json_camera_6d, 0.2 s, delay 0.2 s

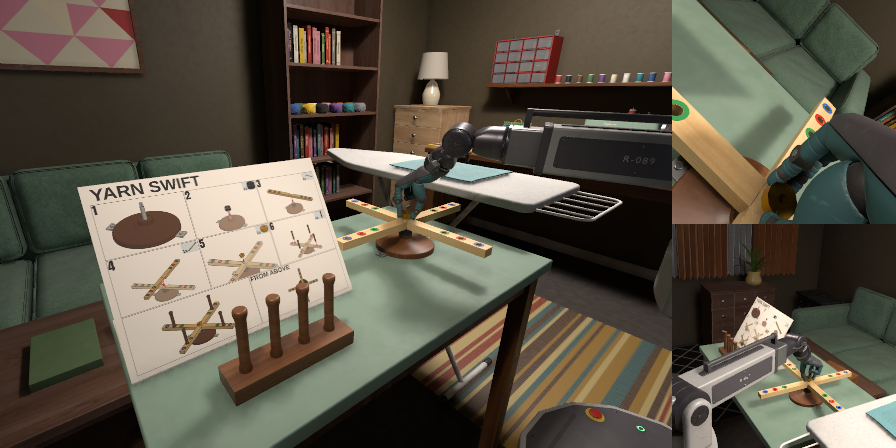R 190 -28 926, -1 94 35, -74 -24 63, 21, tips 15 30 121, 24 64 123, 6 67 123, -8 29 69, -16 30 59. Base. Camera 400, 0 -93 -36
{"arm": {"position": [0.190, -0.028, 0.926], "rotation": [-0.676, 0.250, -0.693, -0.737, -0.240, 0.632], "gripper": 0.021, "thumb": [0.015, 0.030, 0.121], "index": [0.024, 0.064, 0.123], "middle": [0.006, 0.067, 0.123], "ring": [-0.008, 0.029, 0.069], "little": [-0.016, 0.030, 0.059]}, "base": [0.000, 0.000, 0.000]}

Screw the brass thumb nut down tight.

{"arm": {"position": [0.190, -0.028, 0.927], "rotation": [-0.999, -0.020, 0.034, 0.039, -0.352, 0.935], "gripper": 0.006, "thumb": [0.017, 0.046, 0.116], "index": [0.022, 0.054, 0.121], "middle": [0.006, 0.056, 0.119], "ring": [-0.008, 0.028, 0.064], "little": [-0.016, 0.030, 0.058]}, "base": [0.000, 0.000, 0.000]}
